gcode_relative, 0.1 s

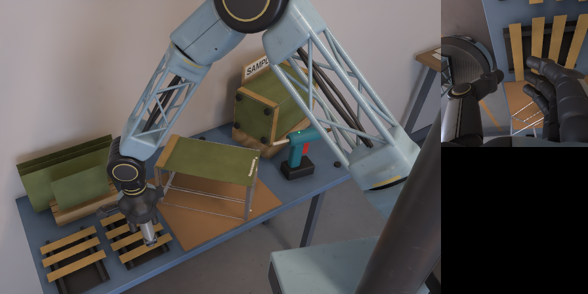R 446 477 105, 4 -6 -100, 98 22 3, 38, tips 0 -32 176, 30 29 178, 0 30 178, -30 29 178. Base. Camera -243 426 986, 74 -16 -65, -19 -98 3

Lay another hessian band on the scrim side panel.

G91 G1 X-2.0 Y3.0 Z-8.7 A1.3 B1.3 C2.7 S38.2
